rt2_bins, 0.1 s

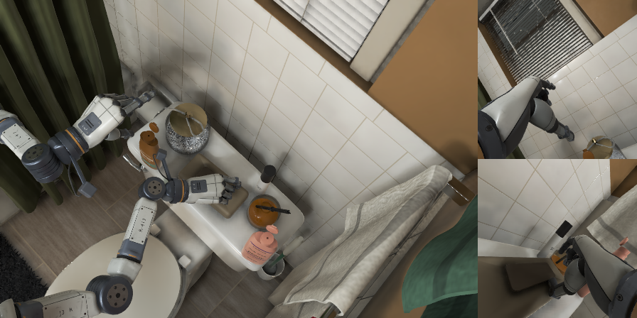R 662 -269 362, 46 -37 -81, 64 -50 59, 38, tips 13 11 114, 15 84 117, 6 44 75, -10 40 66, -21 39 59. L 556 -65 648, 81 -6 -58, -58 1 -81, 72, tips 16 12 123, 15 -105 124, 6 -44 74, -10 -40 66, -21 -39 60. Camera 281 -468 1505, 38 19 -91, 68 -72 13

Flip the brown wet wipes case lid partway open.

0 129 128 128 129 125 128 136 128 128 128 128 128 128 128 128 128 128 128 128 128 128 128 128 128 128 128 128 128 64 128 128 128 128 128 128 128 128 128 128 128 128 128 128 128
